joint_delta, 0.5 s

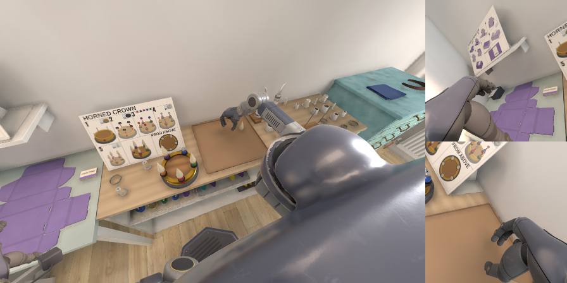R joints 88 60 -81 86 72 -61 -21, 477 -441 141, -1 1 -100, 98 22 0, 39, tips 15 20 124, 24 74 125, 6 74 125, -10 40 66, -22 39 60. L joints -81 29 126 141 22 -66 -43, 400 328 264, 54 17 -83, -79 -24 -56, 96, tips 15 12 123, 21 -106 124, 4 -106 125, -13 -107 122, -28 -104 102. Torso joints 621. Base. Head -37 52. Camera 92 -47 696, 50 -37 -78, -60 -80 0

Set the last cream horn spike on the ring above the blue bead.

R431525558232582551341501t500500500i501500500r500500499l501500499 L500500501499501501499500 B500500500
